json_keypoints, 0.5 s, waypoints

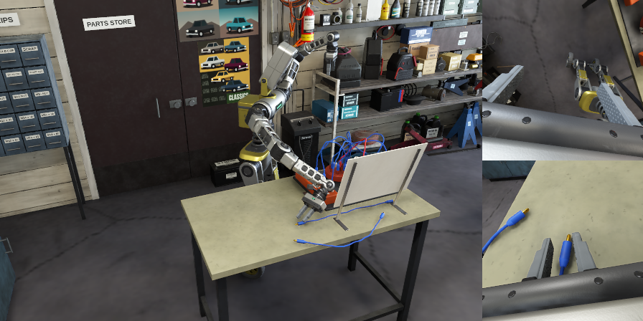R 439 -569 39, -39 -76 -53, -89 46 0, 30. L 325 359 522, 0 0 -100, 0 -100 0, 110. Base. Camera 864 -2093 1151, -39 80 -45, 91 42 -4
{"right": {"points": [485.4, -478.8, 102.2, 460.8, -580.8, 38.8, 416.7, -558.2, 39.0]}, "left": {"points": [325.4, 359.4, 641.7, 325.6, 294.4, 521.7, 325.4, 424.4, 521.7]}, "base": [0.0, 0.0, 0.000]}

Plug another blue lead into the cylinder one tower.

{"right": {"points": [485.9, -478.0, 79.7, 461.4, -580.0, 16.3, 417.3, -557.5, 16.4]}, "left": {"points": [325.4, 359.5, 641.7, 325.5, 294.5, 521.7, 325.4, 424.5, 521.7]}}
